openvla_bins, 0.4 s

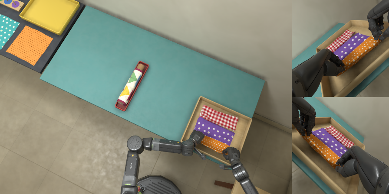R 509 358 1529, -13 17 98, 18 -96 19, 0, tips 16 33 124, 22 47 125, 4 47 126, -13 47 122, -28 49 109. L 345 281 1550, 15 29 94, -62 77 -14, 0, tips 15 -42 125, 22 -54 127, 4 -51 126, -12 -47 122, -28 -49 110. Base. Camera 1626, 1 -28 -96

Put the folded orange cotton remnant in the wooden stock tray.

127 130 130 120 126 129 0 128 128 128 128 128 128 128 128 128 128 128 128 128 128 128 128 130 130 122 125 129 2 128 128 128 128 128 128 128 128 128 128 128 128 128 128 128 128 128 128
